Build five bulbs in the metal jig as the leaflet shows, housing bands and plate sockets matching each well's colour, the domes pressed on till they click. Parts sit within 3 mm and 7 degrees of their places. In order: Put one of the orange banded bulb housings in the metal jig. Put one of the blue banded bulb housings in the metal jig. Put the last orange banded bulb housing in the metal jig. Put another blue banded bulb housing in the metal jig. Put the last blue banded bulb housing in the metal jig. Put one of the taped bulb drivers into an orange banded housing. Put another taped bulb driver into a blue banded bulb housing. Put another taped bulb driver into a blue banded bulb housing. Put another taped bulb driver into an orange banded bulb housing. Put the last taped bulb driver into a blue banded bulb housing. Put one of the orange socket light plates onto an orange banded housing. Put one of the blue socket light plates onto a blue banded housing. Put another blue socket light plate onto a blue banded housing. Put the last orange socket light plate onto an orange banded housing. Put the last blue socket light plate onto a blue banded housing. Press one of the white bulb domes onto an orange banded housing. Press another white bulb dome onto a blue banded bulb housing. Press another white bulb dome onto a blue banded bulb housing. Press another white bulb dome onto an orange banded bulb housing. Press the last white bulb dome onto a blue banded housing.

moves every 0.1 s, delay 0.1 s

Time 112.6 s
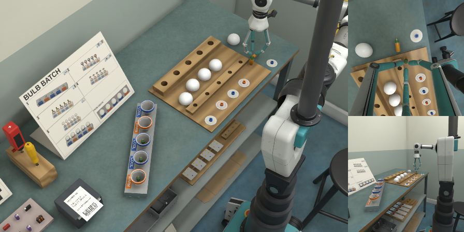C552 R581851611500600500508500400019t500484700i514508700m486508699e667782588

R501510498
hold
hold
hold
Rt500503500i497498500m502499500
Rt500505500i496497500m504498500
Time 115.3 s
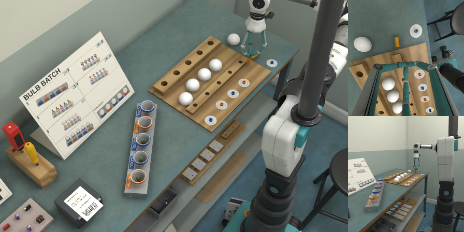C552 R574847605500600500513500401002t500494699i506503699m491505700e661780591

R447490454500490500500
R446491453500490500500
R446492453500490500500
R446492453500491500500
R446492453499490500500
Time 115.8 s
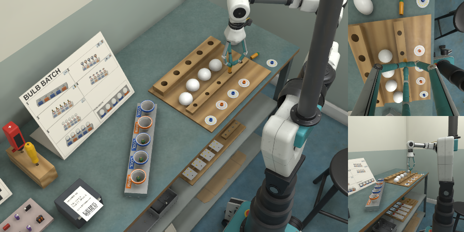C552 R551843586501600500527500404002t500494699i506503699m491505700e637777601

R446492453499490500500
R446492453499490501500
R446492453500490501500e436466501
R446491453500490501500e435464496
R446490454500491501500e433469491
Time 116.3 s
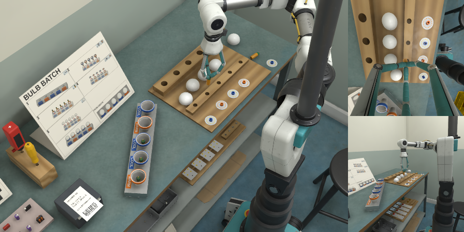C552 R527840566501600500541500409002t500494699i506503699m491505700e606768603

R447492453500491500500e434486489
R446493454500491501500e434492485
R446492453500490501500e435494481
R446492453499490501500e437495477
R446492453499490501500e439494473
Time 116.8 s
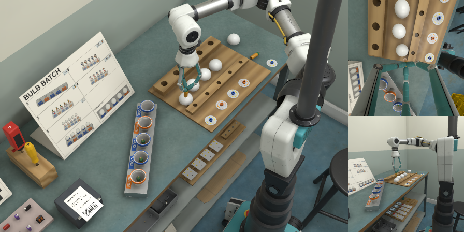C552 R504837546501600500554499416002t500494699i506503699m491505700e576763595

R447492453500490501500
R447492453500490501500
R446492454500490501500
R448493456500491501500
R452493459500491501500
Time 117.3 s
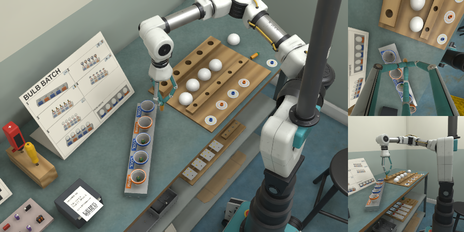C552 R481835526501600500566499424002t500494699i506503699m491505700e551761580

R463497466500493501500
R476503477
R488507488500498501500
hold
R499503498
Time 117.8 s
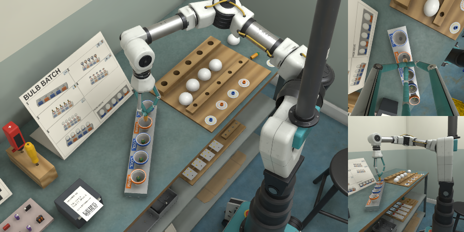C552 R470836517501600500570499429002t500494699i506503699m491505700e541762570

R500501498500500501500
hold
hold
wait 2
R500508499
R499518500
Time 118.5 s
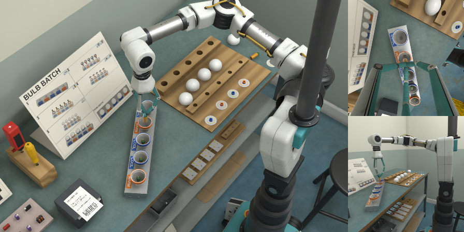C552 R470836517500600500570499429002t500494699i506503699m491505700e541763571

R499527500
R499529499
R500527499
R500523499
R500519500
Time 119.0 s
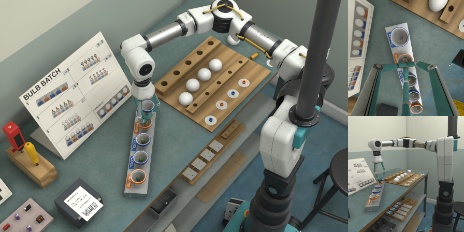C552 R470847517500600500570499429002t500494699i506503699m491505700e541769571

R500516499
hold
R500504499
hold
hold
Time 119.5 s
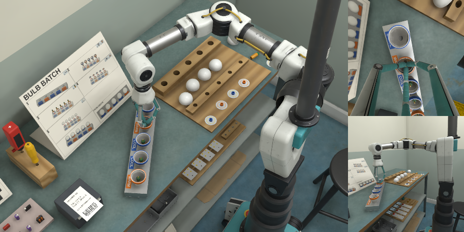C552 R470853518500600500570500429002t500494699i506503699m491505700e540771571

hold
Rm507496497
Rt500502499i496498498m505497498
Rt500497500i501501499m501500499
Rt500494500i505503500m498501499
Rt500494501i505504501m497502500
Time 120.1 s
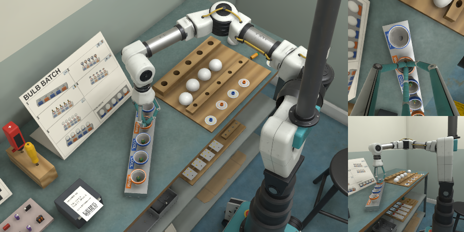C552 R470853518500600500570499429006t500491699i507504699m491505699e540771571

hold
R501497499i502501500
R501488499
R504478502
R518477514499498502500
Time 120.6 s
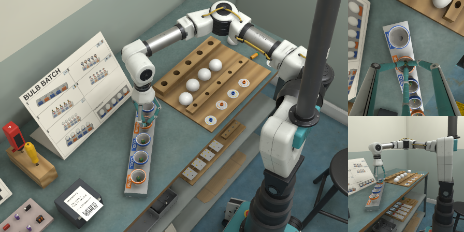C552 R470850518500600500570499429013t500487700i511506699m489506699e541770572

R533484528497496504500
R546494541496495505500e558498549
R552500546495495505500e567504550
R553503546495495505500
R554505546496494505500
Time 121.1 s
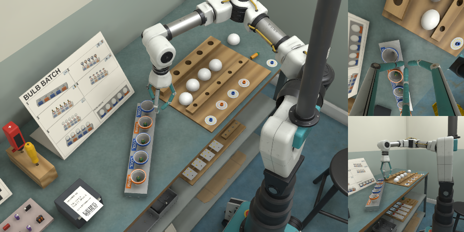C552 R487846534493600494575501434013t500487700i511506699m489507699e564769590

R553506546496494505500
R553505546496494505500
R553505546496494505500
R553505546496494506500
R553505546496495506500
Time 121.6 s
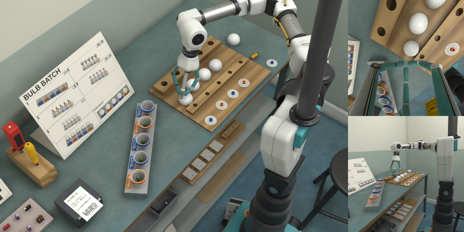C552 R509849554485598487580504441013t500487700i511506699m489507699e599775603

R554505546496495506500e587511501
R554505545497495506500
R553505546497494506500
R553505546497494506500
R553505546496494506500
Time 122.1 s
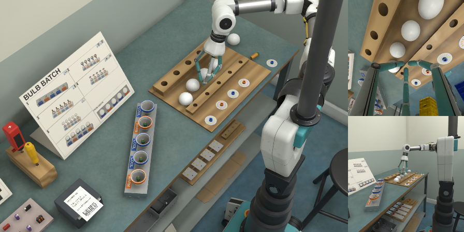C552 R531852575477595480584509447013t500487700i511506699m489507699e635780601

R553505546497495506500
R553505546497495507500
R553505547497495507500
R553505547497495507500
R553506546497495507500
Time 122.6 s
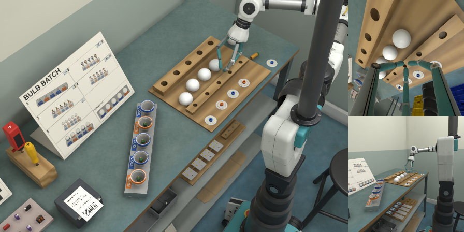C552 R553854595470591472587515453013t500487700i511506699m489507699e661781591

R553505546498495507500e531501480
R554506546498495507500e524502484
R553505546498495507500e518503488
R553505546498495507500e512502491
R552505545498495507500e505502496
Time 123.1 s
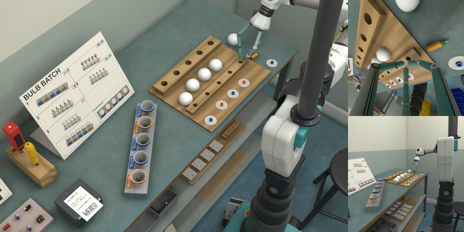C552 R575857615462586466588522458013t500487700i511506699m489507699e672782584

R549506542498495507500
R543507537498496506500
R530509525499497504500
R517511513
R506509504
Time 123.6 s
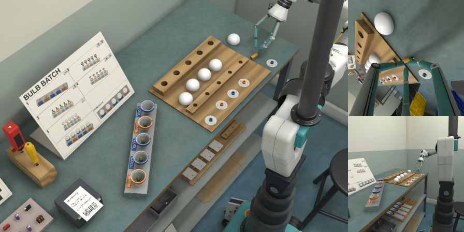C552 R591860630458582461588528462013t500487700i511506699m489507699e671782584

R502505501
hold
hold
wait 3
Rt500498499i495497498m498501499
hold
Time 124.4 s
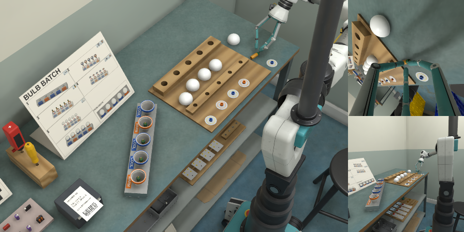C552 R591862630458582461588528463013t500487700i511506699m489507699e671782584

hold
Rt500497500i496497498m497502500
Rt500497500i496497498m496502501
Rt500497500i495498498m496502501
Rt500497500i495498498m496502501
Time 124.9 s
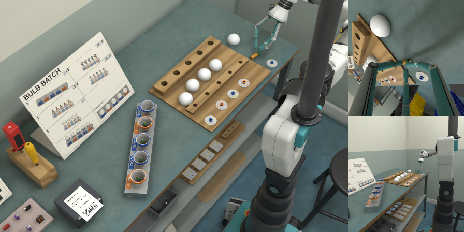C552 R591862630458582461588528463014t500483699i503501696m484509699e671782584

Rt500496500i495498498
Rt500496501i496497498
Ri496497498
Rt500499500i496497498
Ri496498498
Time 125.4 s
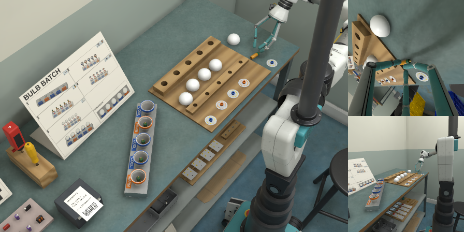C552 R591862630458582461588528463020t500478700i496497692m481511700e671782584

Ri496498498
Ri496498498
R500503498500499500500i496498497
R500512498500497500500i496498497
R499518498i496498497
R499519498i496497497
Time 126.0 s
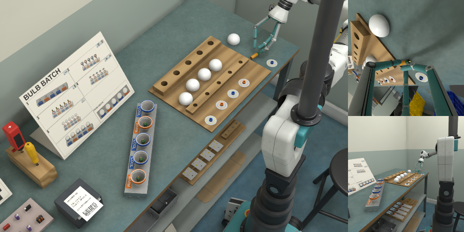C552 R591864630459582460589528464025t500478699i489494688m481511700e669782585

R500515498501499500500i496497497
Ri496498497
Ri496498497
Ri496498497
Ri496498497
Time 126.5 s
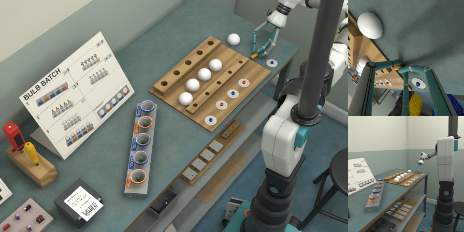C552 R591870630459582460590528466030t500478699i483490683m481511700e669783586

Ri496498497
Rt500502501i496498497m502499501
Ri496498497m504498499
Ri496498497m505497499
Rt500503500i496498497m505497499
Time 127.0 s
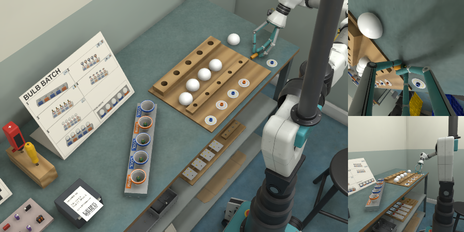C552 R591870630459582460590528466031t500480700i477487679m484509700e669783586

Rt500504500i497498497m504498499
Rm504498499
Rt500504499i499499498m504498499
Rt500505499
Rt500505499m504497499
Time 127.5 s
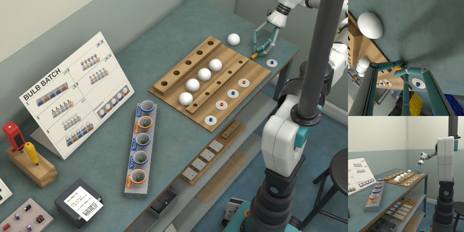C552 R591870630459582460590528466027t500484700i473485675m489507699e669783586

Ri499500498
Rt500503499m504496498
hold
Ri499499498
hold
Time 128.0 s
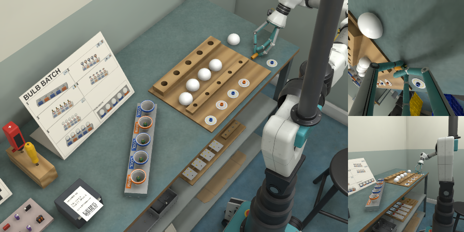C552 R591870630459582460590528466028t500485700i472484672m490507698e669783586

hold
R500487499
R500474499
R499458498501499501500
R500451497503497502500
R500460497511493505500e515500489
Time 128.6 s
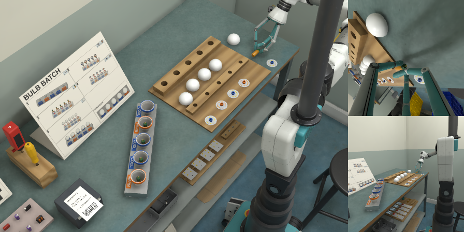C552 R591861630459582461590529466028t500485700i471484671m490507698e671782584

R501476496520488508500e522503482
R500490495526484510500
R500495494529482510500
R500498494529481509500
R500497495530481508500
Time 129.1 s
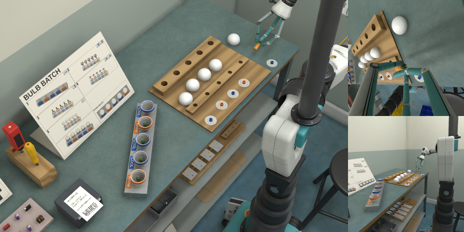C552 R591853630455587479589546496028t500485700i471484671m490507698e682783574

R501498495530482507500
R501498495530482505500
R501498495531482504500
R500498495531482503500e519512471
R500499495531482502500
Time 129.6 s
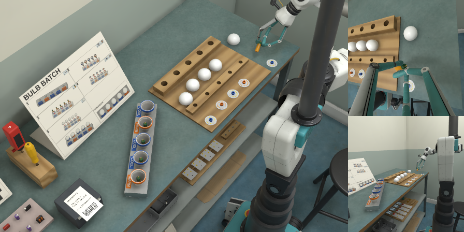C552 R591853631449586505579545541028t500485700i471484671m490507698e692785562

R500499495531482500500
R500499495532483498500
R500500495532484497500e514512471
R500500495532484496500
R500500495532484495500
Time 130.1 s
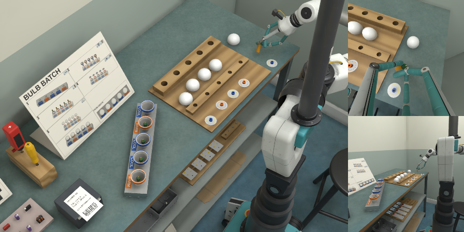C552 R591853631445578531564516575028t500485700i471484671m490507698e699789549

R499500495532485494500
R499500495532486493500e510510474
R499500495532487492500e507511477
R499501496529489492500e505511481
R499506496520492495500e503509487
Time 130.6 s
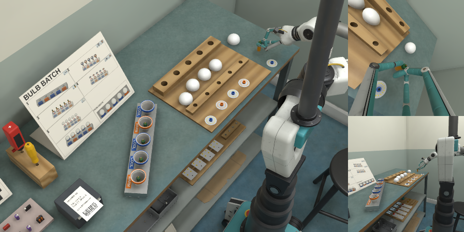C552 R591853631443563553546471584028t500485700i471484671m490507698e703793539

R498508498510496497500e500506497
R499508499
hold
hold
R499500499
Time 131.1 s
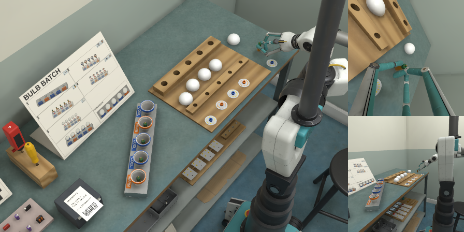C552 R591855631442558558541459582028t500485700i471484671m490507698e703795537

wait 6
R498499499
hold
hold
hold
R499504498
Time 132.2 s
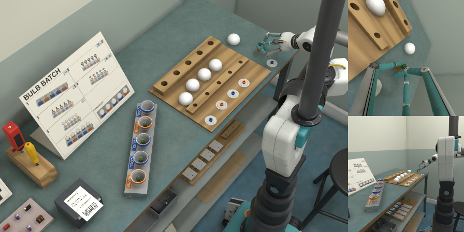C552 R590855631442558558541459582028t500485700i471484671m490507698e703795538

R499508498500500501500
R500511498
R500509498
R499505498
hold
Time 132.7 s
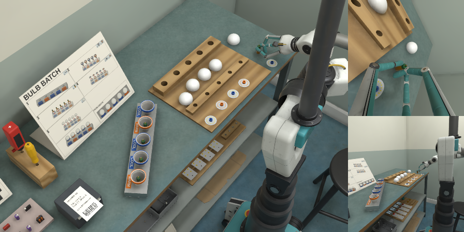C552 R591859631442557558541460582028t500485700i471484671m490507698e703796538

hold
hold
Rt500498499i500500498m498501499
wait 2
Rt500497500i499499498m497502500
Rt500496500i499499498m495502501
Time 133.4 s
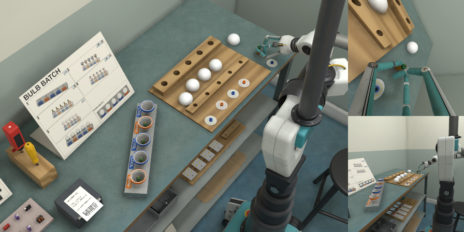C552 R590859631442557558541460582031t500483699i471483669m488508697e703796538

Rt500496501i499499498m495502502
Ri499500498m496501501
Rt500499500i499500498m497501501
Ri499500498
Ri499499498
Ri499499498
hold
Ri500500498
Ri500500498
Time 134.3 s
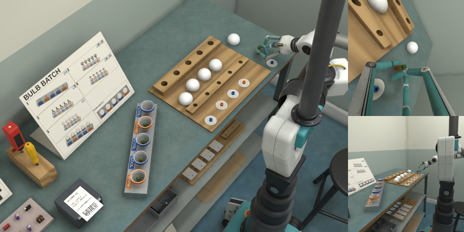C552 R590859631442557558541460582041t500478699i469482663m481511699e703796538

R499495499
R499489499i499500498
R499482499
R499476498i499499498e501495498
R499476498i499499498e501495498
R499480499
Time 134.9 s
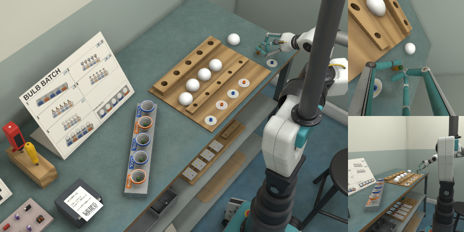C552 R591853631442558558541460582041t500478699i468481660m481511699e703794537

R499487499501500500500i500500498
hold
Ri500500498
Ri499500498
Ri499500498
Ri499500498
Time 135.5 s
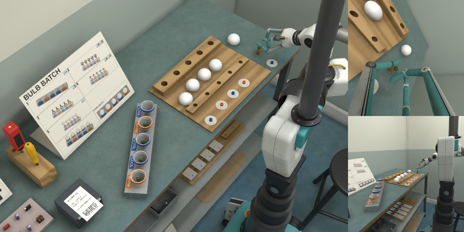C552 R591849631442557558541459581042t500478699i466481656m481511699e704793536

R499498499499500500500t500502500i526515530m502499500
R499495499497503501500t500505500i548527544m503498500
R498491499493506503500m503498500
R497491499487511506500t500501500i521512513m501499500
R498493499481515508500t500504498i499499500m506496498
R498496500477519509500t500501500i501500500m501499500e493504518
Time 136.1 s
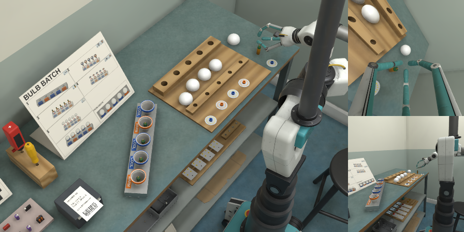C552 R590848631444561557549470581021t500482699i512507699m484509699e703794539

R498496501475521510500t500505499i496498499m505497499e492502521
R498496500475522510500t500504499i496498499m504498499e492501521
R498496500475523509500t500499501i504502501m499501501e492500522
R498496500476524508500e490498524
R498497501477525507500e489498525
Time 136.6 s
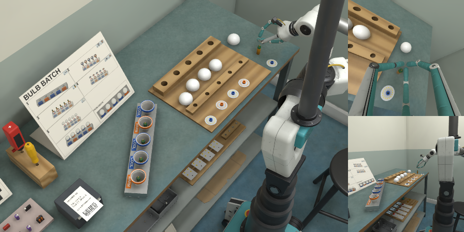C552 R590847631451573548575506566014t500486699i511506698m488507699e699794547

R498497500477526507500
R498497500478527507500
R498497500478528506500
R498497500479528505500e487494525
R498497500480529504500
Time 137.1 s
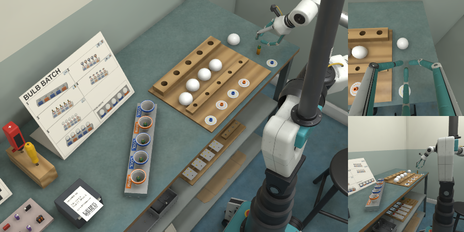C552 R590847631461583539592531526019t500484700i514508699m486508699e694791558

R498497500481529504500
R498496500482530503500
R498497500482530502500e484494524
R498497500482531501500
R498497501483531501500
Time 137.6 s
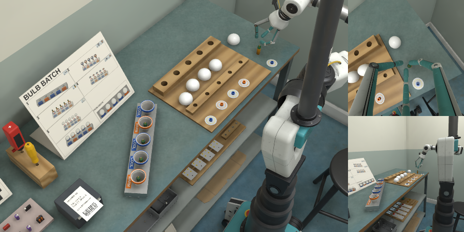C552 R590847631472592529590535475019t500484700i514508699m486508699e687789568

R498497500484532500500
R498497500485532500500
R498498500486533498500
R498498500487533498500
R498498500487533497500
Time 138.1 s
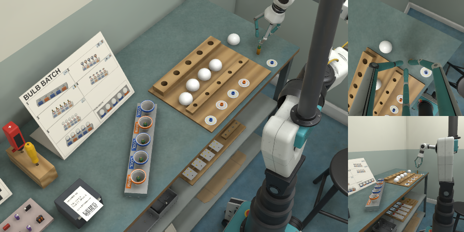C552 R590847631483597517567524430019t500484700i514508699m486508699e680785577

R498498500488533496500
R498498500489533495500
R498498501490533494500
R499498500491532494500
R499499500492529495500
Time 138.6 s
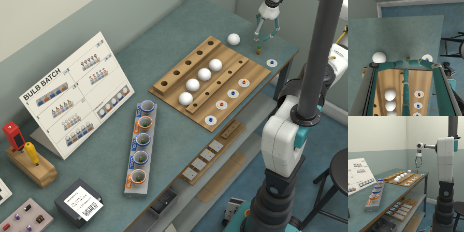C552 R590847631495600505526506404019t500484700i514508699m486508699e671782585

R499504499495519496500
R500509499498510498500
R500509498
hold
R500501499
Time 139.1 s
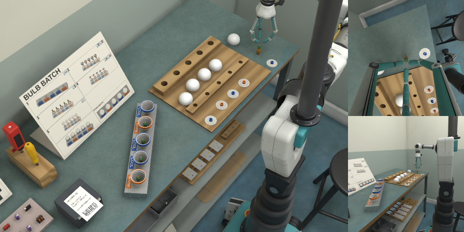C552 R590850630500600500504500400019t500484700i514508699m486508699e668782587

hold
hold
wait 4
R501498498
R502498498
hold
